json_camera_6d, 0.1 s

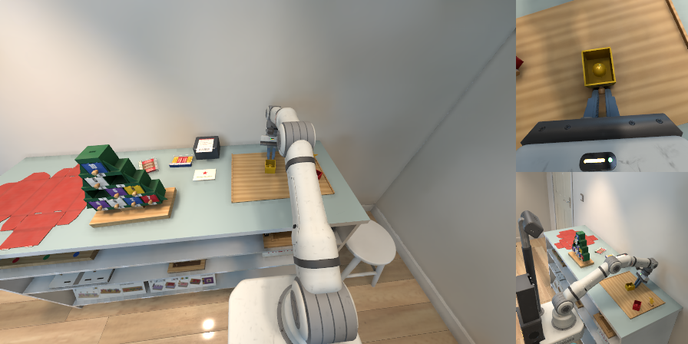R 64 -61 872, -6 97 25, -99 -8 8, 11. Base. Camera 584, 0 -72 -69
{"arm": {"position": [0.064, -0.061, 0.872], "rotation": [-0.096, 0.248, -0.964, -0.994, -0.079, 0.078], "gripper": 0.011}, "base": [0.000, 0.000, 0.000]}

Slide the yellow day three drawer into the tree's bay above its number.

{"arm": {"position": [0.061, -0.071, 0.859], "rotation": [-0.107, 0.247, -0.963, -0.992, -0.088, 0.088], "gripper": 0.000}, "base": [0.000, 0.000, 0.000]}
